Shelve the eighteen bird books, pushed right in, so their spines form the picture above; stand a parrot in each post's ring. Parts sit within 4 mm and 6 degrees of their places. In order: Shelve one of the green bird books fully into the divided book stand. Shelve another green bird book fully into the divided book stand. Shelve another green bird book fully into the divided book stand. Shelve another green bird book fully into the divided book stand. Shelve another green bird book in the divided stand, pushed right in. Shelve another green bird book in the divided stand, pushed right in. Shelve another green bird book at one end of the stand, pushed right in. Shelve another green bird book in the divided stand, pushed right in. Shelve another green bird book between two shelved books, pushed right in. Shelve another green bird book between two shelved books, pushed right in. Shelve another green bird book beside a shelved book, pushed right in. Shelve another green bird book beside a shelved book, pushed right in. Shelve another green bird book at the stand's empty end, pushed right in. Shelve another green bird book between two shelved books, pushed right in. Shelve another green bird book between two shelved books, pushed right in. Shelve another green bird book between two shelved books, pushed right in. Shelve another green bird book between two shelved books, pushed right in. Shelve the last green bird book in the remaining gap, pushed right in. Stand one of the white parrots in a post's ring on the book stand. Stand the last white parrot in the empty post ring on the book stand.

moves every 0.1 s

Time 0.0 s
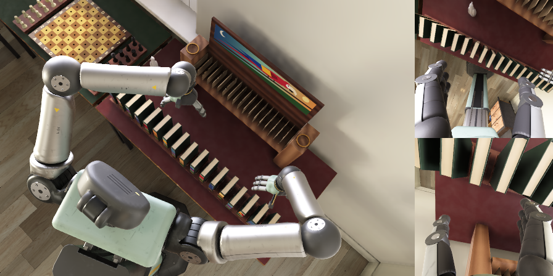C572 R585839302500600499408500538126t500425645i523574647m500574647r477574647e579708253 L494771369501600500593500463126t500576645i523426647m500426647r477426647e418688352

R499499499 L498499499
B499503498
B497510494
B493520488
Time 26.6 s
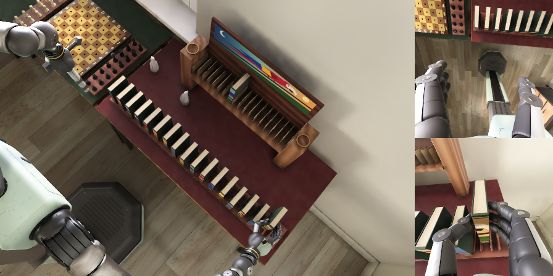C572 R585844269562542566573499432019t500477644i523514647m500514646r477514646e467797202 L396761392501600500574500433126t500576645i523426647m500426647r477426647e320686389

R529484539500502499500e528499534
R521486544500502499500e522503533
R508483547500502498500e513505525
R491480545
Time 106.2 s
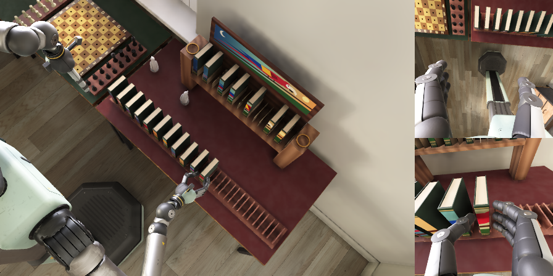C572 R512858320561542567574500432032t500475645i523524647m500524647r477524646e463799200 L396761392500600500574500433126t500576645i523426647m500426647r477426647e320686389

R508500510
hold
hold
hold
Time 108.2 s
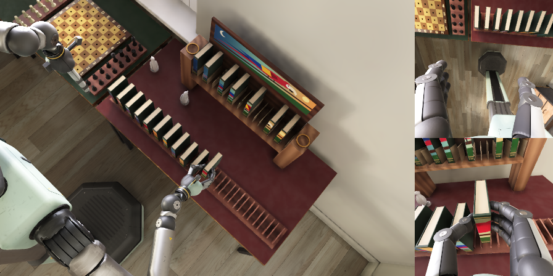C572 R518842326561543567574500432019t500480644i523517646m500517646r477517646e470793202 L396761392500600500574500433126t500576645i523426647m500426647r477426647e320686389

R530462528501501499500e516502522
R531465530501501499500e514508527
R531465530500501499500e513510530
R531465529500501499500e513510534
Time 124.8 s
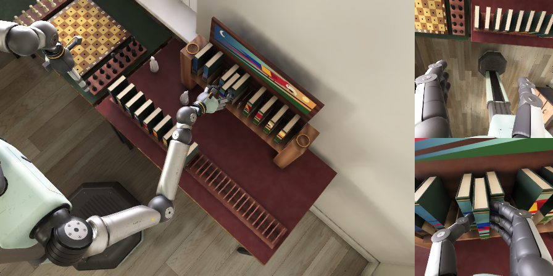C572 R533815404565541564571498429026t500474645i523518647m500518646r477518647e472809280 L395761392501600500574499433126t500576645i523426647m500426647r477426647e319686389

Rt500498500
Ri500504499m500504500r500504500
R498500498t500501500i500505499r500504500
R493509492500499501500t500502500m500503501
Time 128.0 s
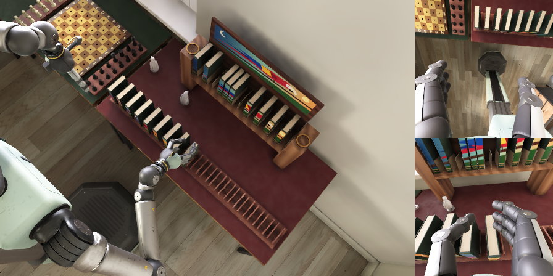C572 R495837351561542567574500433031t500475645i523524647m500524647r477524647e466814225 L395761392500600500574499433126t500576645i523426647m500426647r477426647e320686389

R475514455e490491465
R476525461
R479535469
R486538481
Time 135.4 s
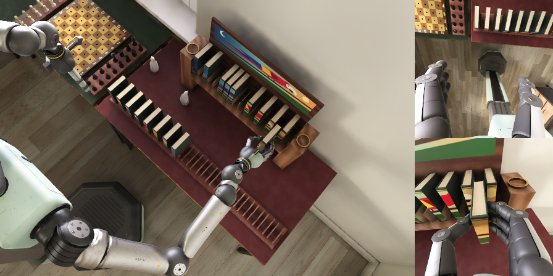C572 R574813347565540565571499430019t500476644i523512647m500513647r477513646e486794235 L396761392500600500574500433126t500576645i523426647m500426647r477426647e319686389

hold
hold
R506498508
R514498516
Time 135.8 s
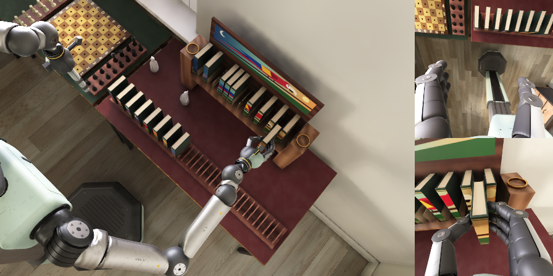C572 R576813348565540565571499430019t500476644i523513647m500513647r477513646e487794237 L396761392500600500574500433126t500576645i523426647m500426647r477426647e319686389

R516498520
R515499519
R510502514
R504505508
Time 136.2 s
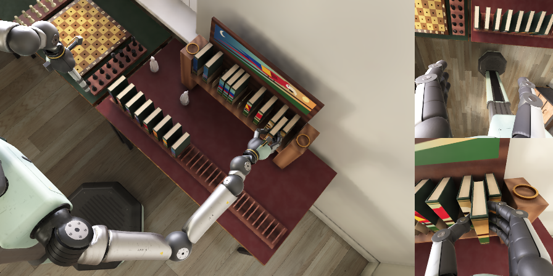C572 R583814356565540565571499430019t500476644i523513647m500513647r477513646e488794249 L396761392500600500574500433126t500576645i523426647m500426647r477426647e319686389

R501503502
R499499500
hold
hold
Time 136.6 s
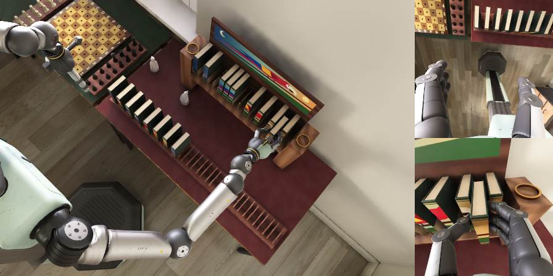C572 R583815357565540565571499430019t500476644i523512647m500513647r477513646e488794250 L396761392500600500574500433126t500576645i523426647m500426647r477426647e319686389

hold
hold
R498499499t500513496i500492497m500493497r500494498
Rt500501500i500499500m500499500r500499500
Rt500499500i500501500m500501500r500501500
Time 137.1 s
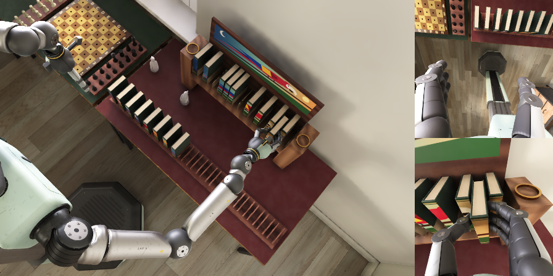C572 R583815357565540565571499430022t500474645i523513647m500514647r477514647e488794250 L396761392500600500574500433126t500576645i523426647m500426647r477426647e319686389

hold
Rt500500499i500501500m500501500r500501500
Rt500499500i500501500m500501500r500501500
Rt500496500i500504500m500504500r500504500
hold
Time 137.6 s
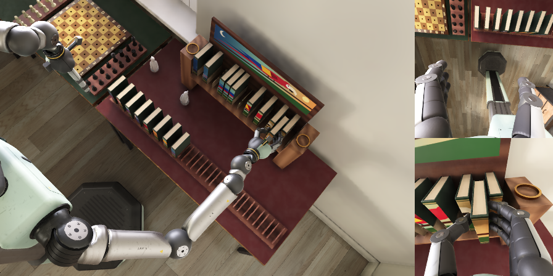C572 R583815357565540565571499430026t500472645i523516648m500516647r477516647e488794250 L396761392500600500574500433126t500576645i523426647m500426647r477426647e319686389

Rt500498500
Ri500504499m500505500r500505500
R496504496500499500500t500501500i500506499m500506500r500505500e501499497
R490513489500499501500e498503487
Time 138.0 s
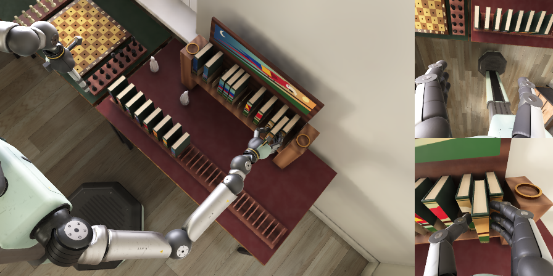C572 R583816356564540565572499430033t500470645i523520647m500521647r477521647e488794249 L396761392500600500574500433126t500576645i523426647m500426647r477426647e319686389

R483524483500499501500t500502500e493509480
R477532482500498501500t500503500e489513477
R476531491t500503500r500501500e490512485
R478523506499498501500e493511499
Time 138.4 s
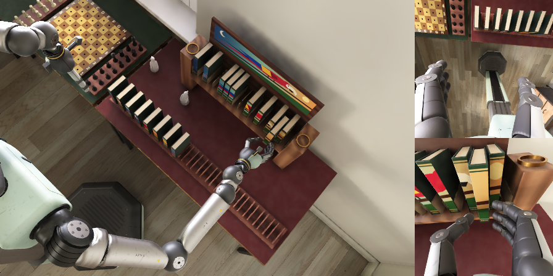C572 R575829350562541566573500432033t500473645i523524647m500524647r477523647e484799240 L396761391500600500574500433126t500576645i523426647m500426647r477426647e319686389

R487512516e497507512
R500505517
R510499516
R512498515
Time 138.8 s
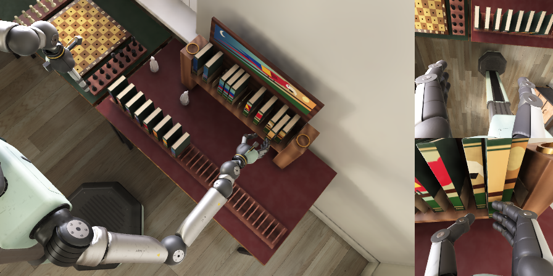C572 R573832356561542567574500433032t500474645i523524646m500524647r477524647e484800246 L396761392500600500574500433126t500576645i523426647m500426647r477426647e320686389

R511498513
R509499511
R507499508
hold
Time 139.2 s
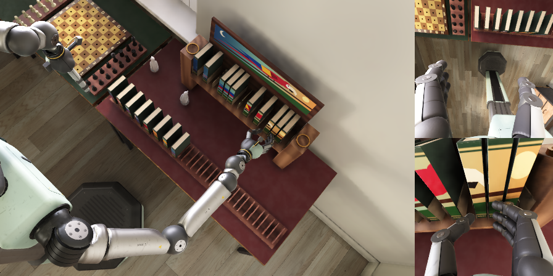C572 R578832362561542567574500433032t500474645i523523646m500524647r477524647e485799254 L396761392500600500574500433126t500576645i523426647m500426647r477426647e320686389

hold
hold
R488496490i500502501
R476495479e496504467
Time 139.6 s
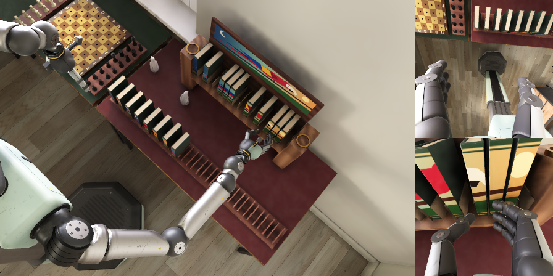C572 R575832359561542567574500432032t500474645i523524647m500524647r477524647e485800252 L396761392500600500574499433126t500576645i523426647m500426647r477426647e319686389

R466499474i500501500e493505458
R458503477i500499500e490506460
R453508482i500499500e487507464
R453510486e487506470
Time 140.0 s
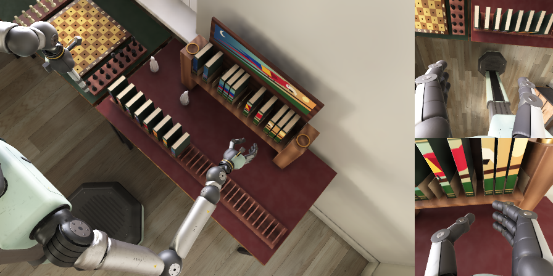C572 R557834350561542567574500433032t500474645i523524647m500524647r477524647e481802233 L395760391501600500574500433126t500576645i523426647m500426647r477426647e319686389

R451512488e487506473
R451513489e487505475
R453512488e487503478
R451512487e486503479
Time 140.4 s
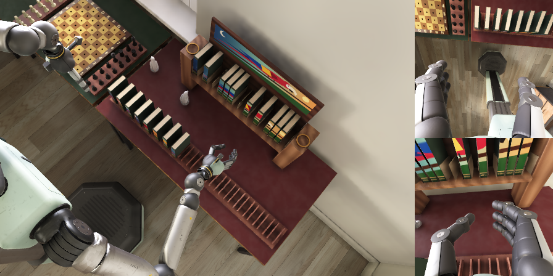C572 R536840345561542567574500433032t500474645i523524647m500524647r477524647e475804221 L396761392500600500574500433126t500576645i523426647m500426647r477426647e320686389

R451512487e486504481
R452512488e486506484
R451513488e485507486
R452512488
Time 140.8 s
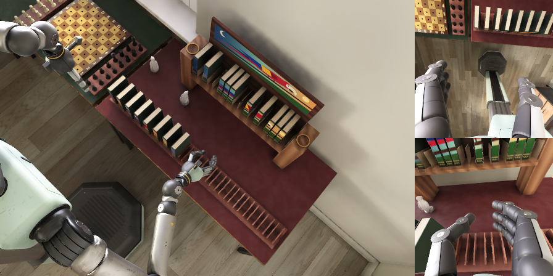C572 R515846339561543567574500433032t500474645i523524647m500524647r477524647e468806213 L396761392500600500574500433126t500576645i523426647m500426647r477426647e320686389

R452512489
R450513491
R451512496
R450511501
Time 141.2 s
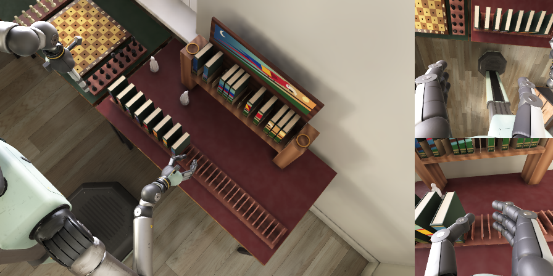C572 R494851337561542567574500433032t500474645i523524647m500524647r477524647e458813211 L396761392500600500574500433126t500576645i523426647m500426647r477426647e320686389

R450510508e468530515
R452509514e467530520
R463509516
R474510515
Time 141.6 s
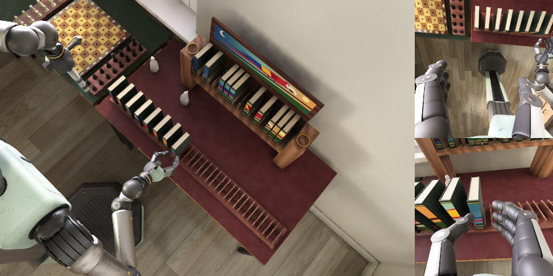C572 R476855343561542567574500433032t500474645i523524647m500524647r477524647e444825218 L395761392500600500574499433126t500576645i523426647m500426647r477426647e320686389

R487507511
R498503505
R501500501
hold
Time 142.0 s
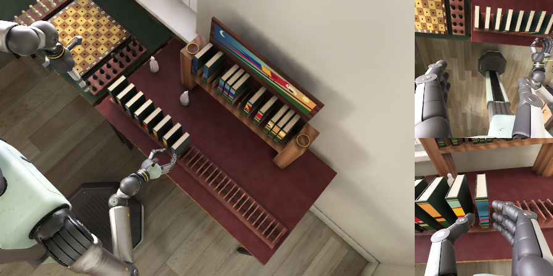C572 R474856345561542567574500433032t500474645i523524647m500524647r477524647e441828221 L396761392500600500574499433126t500576645i523426647m500426647r477426647e320686389

hold
hold
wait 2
R500500499
R501500499
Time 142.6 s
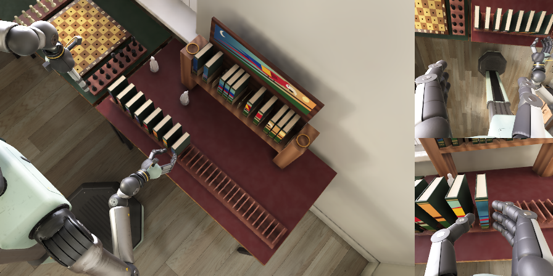C572 R474857345561542567574500433032t500474645i523524647m500524647r477524647e441828221 L395761392501600500574499433126t500576645i523426647m500426647r477426647e320686389

hold
hold
hold
R506502507
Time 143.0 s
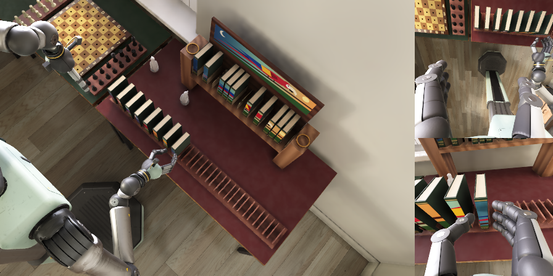C572 R475857345561542567574500433032t500474645i523524647m500524647r477524647e441828221 L395761392501600500574499433126t500576645i523426647m500426647r477426647e320686389

R514503514
R518502519
R516502518e511502517
R510500511
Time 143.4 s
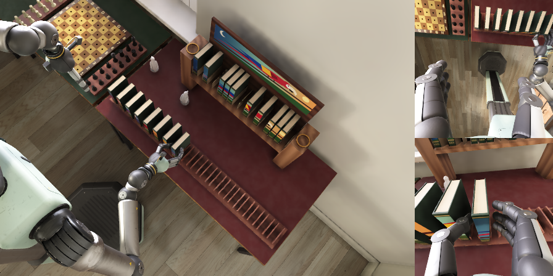C572 R482858353561542567574500432032t500474645i523524647m500524647r477524647e445829228 L396761392500600500574499433126t500576645i523426647m500426647r477426647e320686389

hold
hold
hold
hold
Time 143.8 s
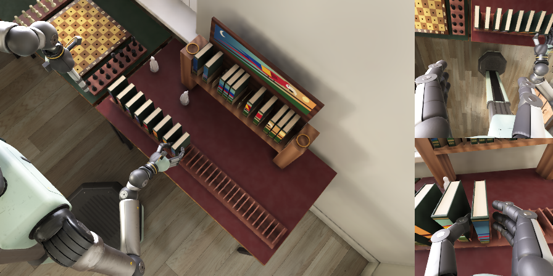C572 R483858353561542567574500433032t500474645i523524647m500524647r477524647e445829228 L395761392501600500574499433126t500576645i523426647m500426647r477426647e320686389

hold
Rt500503500i500496500m500495499r500496500
Rt500504500i500495500m500494499r500495500
Rt500504500i500495500m500494500r500495500
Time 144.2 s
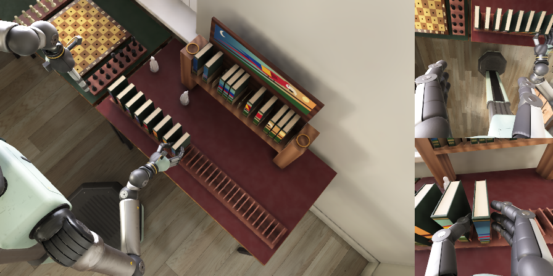C572 R483858353561542567574500433027t500476645i523521647m500521646r477521647e445829228 L395761392500600500574499433126t500576645i523426647m500426647r477426647e320686389

Rt500499500i500495500m500495500r500495500
Ri500495500m500495500r500495500
Ri500494500m500495500r500495500
Rt500499500i500494500m500495500r500495500
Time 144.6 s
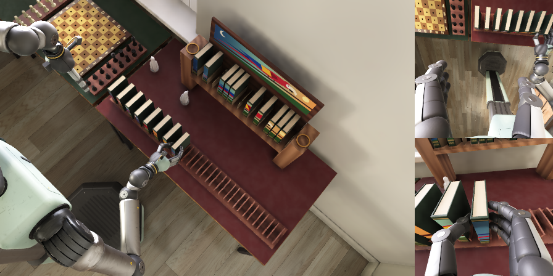C572 R483858353561542567574500433023t500474645i523515647m500515647r477515647e445829228 L395761392501600500574499433126t500576645i523426647m500426647r477426647e320686389

Ri500499500m500500499r500494500
Rt500505499i500497499m500498499r500498499
Rt500515495i500493497m500494497r500495497
Rt500524491i500488495m500488496r500490495
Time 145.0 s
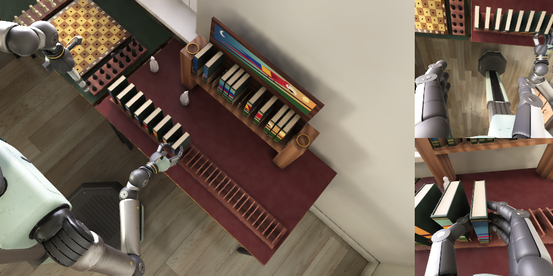C572 R483858353561542567574500433021t500475645i523514647m500514646r477514646e445829228 L395761392501600500574499433126t500576645i523426647m500426647r477426647e320686389

Rt500526489i500487494m500487495r500488495
R499491499i500487494m500487495r500487495
R500477500t500524490
R503464505
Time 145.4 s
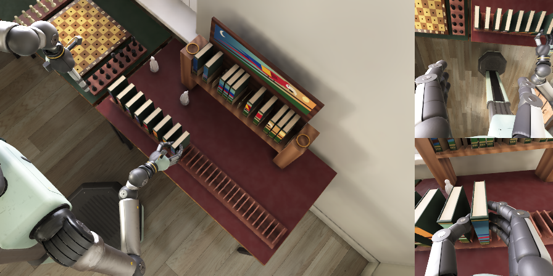C572 R483854353561543567574500433019t500476644i523514647m500514646r477514646e446829228 L396761392500600500574499433126t500576645i523426647m500426647r477426647e320686389

R508457512e510499516
R514459521501501499500e513500526
R521467529501501498500
R524472534500501498500
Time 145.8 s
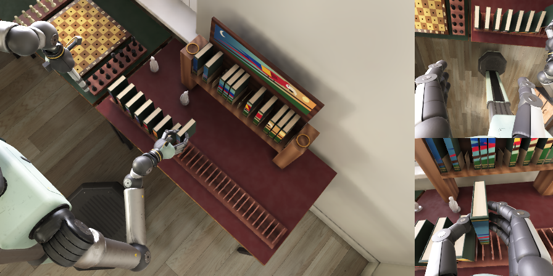C572 R491837364563541566573499432019t500476644i523514647m500514646r477514646e451829238 L395761392500600500574500433126t500576645i523426647m500426647r477426647e320686389

R523473536500501498500
R517472536501501499500e510497543
R511470537e510495545
R505469539501500499500e507493547
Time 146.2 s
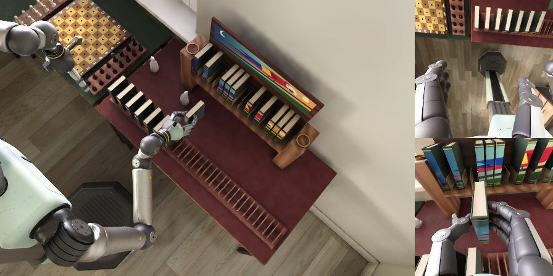C572 R498825381564541565572498431019t500476644i523514647m500514646r477514646e455828257 L396761392500600500574500433126t500576645i523426647m500426647r477426647e320686389

R500469540e505490549
R497471538e503488546
R497475533e501488539
R501482526e499490531
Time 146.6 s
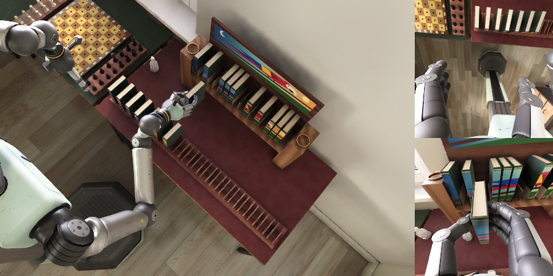C572 R498815396564540565572498431019t500476644i523514647m500514646r477514646e457823276 L395761392500600500574499433126t500576645i523426647m500426647r477426647e320686389

R507489521e497493523
R511495516
R511497513
R509498508
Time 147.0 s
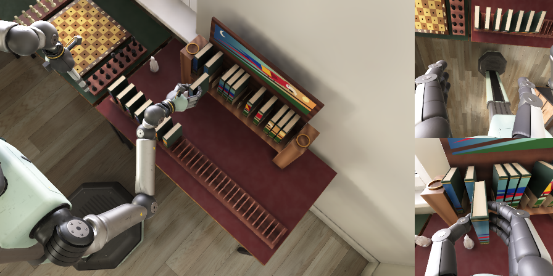C572 R503812405564540565572498431019t500476644i523514647m500514646r477513646e456820284 L395761392501600500574499433126t500576645i523426647m500426647r477426647e319686389

R505498505
R503498502
hold
hold
hold
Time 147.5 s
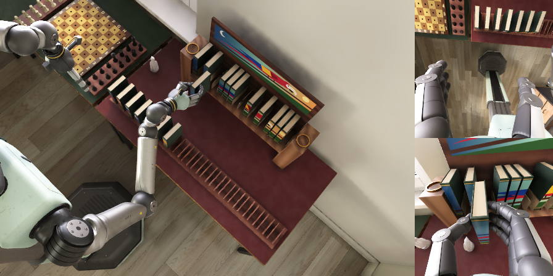C572 R504812406564540566572498431019t500476644i523514647m500514646r477513646e455820286 L395761392501600500574499433126t500576645i523426647m500426647r477426647e319686389

hold
hold
R499498498
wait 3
R503498500500499500500
R506497501500499501500
